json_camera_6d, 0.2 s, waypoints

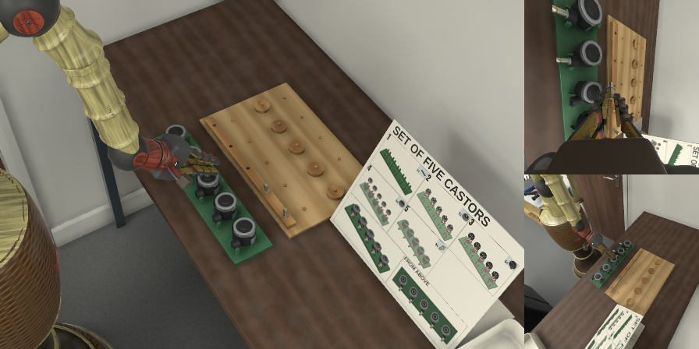R -121 -25 1814, 54 8 84, 57 -77 -29, 9. Base. Camera 1491, -1 -64 -77
{"arm": {"position": [-0.121, -0.025, 1.814], "rotation": [-0.622, -0.629, 0.465, 0.565, -0.773, -0.289], "gripper": 0.009}, "base": [0.000, 0.000, 0.000]}

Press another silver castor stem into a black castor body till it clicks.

{"arm": {"position": [-0.170, 0.007, 1.796], "rotation": [-0.043, -0.985, 0.170, 0.817, -0.132, -0.561], "gripper": 0.000}, "base": [0.000, 0.000, 0.000]}
